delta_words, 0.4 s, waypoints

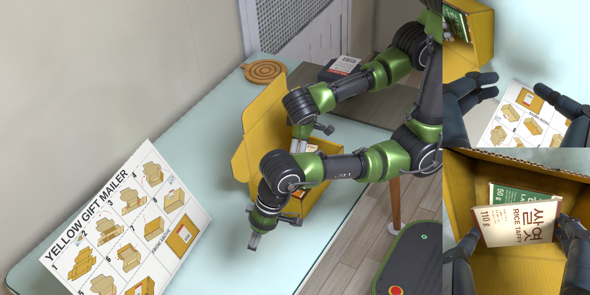R 82 1019 1118, -11 99 2, -34 -2 -94, 114, tips 0 -64 147, 12 67 147, -12 67 147. L -48 967 835, -16 83 53, -39 44 -81, 47, tips 0 33 129, 12 -32 131, -12 -32 131. Base. Camera 1114, -9 65 76, 99 14 0

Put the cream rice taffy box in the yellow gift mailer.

R left 2 down 36 near 2 cw 1 tipright 3 close 14t500531502i500473503m500470503 L right 0 open 1t500500500i500500500m500501500 B500500500
